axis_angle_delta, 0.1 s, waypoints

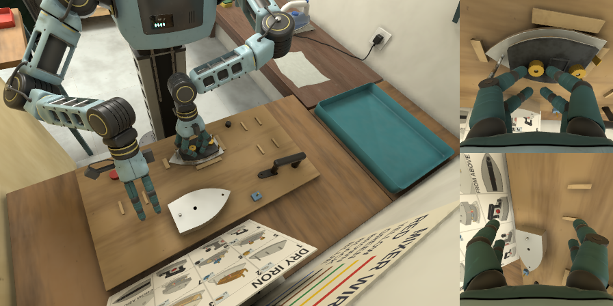R 534 -269 934, 43 -3 -90, -90 -2 -43, 112, tips 19 -64 131, 19 64 131, -19 64 131, -19 -64 131. L 420 -72 870, 28 4 -96, -13 99 0, 27, tips 19 22 131, 19 -22 131, -19 -13 128, -19 14 128. Base. Camera 803 -249 1507, -42 36 -83, 49 86 13

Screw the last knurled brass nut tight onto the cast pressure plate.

right position: 0.1 0.0 0.0; rotation: -0.44 -0.03 0.90 0.3; gripper: 11.1; thumb: 0.0 0.0 0.0; index: 0.0 0.0 0.0; middle: 0.0 0.0 0.0; ring: 0.0 0.0 0.0
left position: 0.0 0.2 0.2; rotation: 0.00 -0.06 1.00 7.3; gripper: 2.8; thumb: 0.0 0.0 0.0; index: 0.0 0.1 0.0; middle: 0.0 -0.8 0.3; ring: 0.0 0.7 0.3
base: 0.0 0.0 0.0
